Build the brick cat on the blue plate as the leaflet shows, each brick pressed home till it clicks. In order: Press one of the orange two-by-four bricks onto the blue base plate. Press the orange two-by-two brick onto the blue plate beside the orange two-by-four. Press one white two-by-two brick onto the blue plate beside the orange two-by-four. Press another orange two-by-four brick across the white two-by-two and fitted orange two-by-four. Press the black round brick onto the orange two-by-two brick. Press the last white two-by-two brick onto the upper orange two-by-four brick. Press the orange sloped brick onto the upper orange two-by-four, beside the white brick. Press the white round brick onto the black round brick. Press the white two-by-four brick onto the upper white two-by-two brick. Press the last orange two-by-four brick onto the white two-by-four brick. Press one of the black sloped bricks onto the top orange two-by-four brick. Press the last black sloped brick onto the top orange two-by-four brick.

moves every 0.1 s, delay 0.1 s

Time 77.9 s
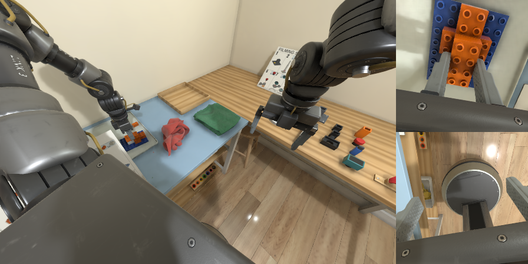C548 R557579312500600500584500446110e577479256 L414632360501600500557499418030e396508334

L501503504
L502503505501500501500
L503503504
L503503503
L504503502501502499500
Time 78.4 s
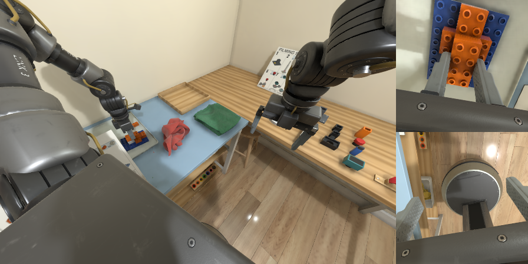C548 R558579312500600500584500446110e578479256 L414632360499600500557500418030e397508334

L504503502501503499500
L504502501
L504502499500500499500
L502503499500498499500
L501503498500497499500
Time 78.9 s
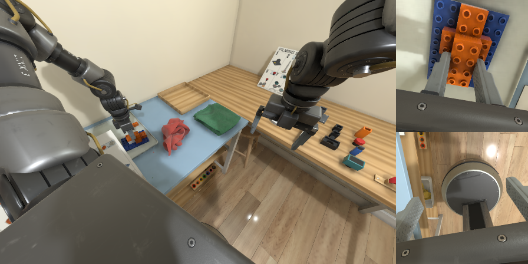C548 R558579312500600500584500446110e578479255 L415632360499600500556500417030e397508334

R500500500 L500502497500498499500
L498503496
R499500500 L497503496
L496503496
L496503496
